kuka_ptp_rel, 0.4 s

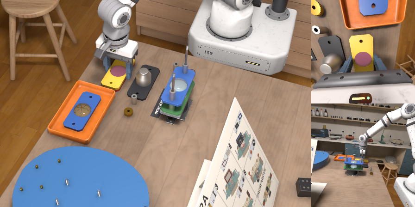R joints 32 23 110 -1 48 -28, 442 -256 13, 0 0 -100, -5 -100 0, 58. Torso joints 400. Camera 1325 142 1011, -61 -19 -76, -32 95 2

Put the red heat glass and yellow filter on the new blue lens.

PTP_REL {A1 -1.95, A2 -4.39, A3 -2.82, A4 0.14, A5 7.23, A6 1.76}
GRIP(47.7)
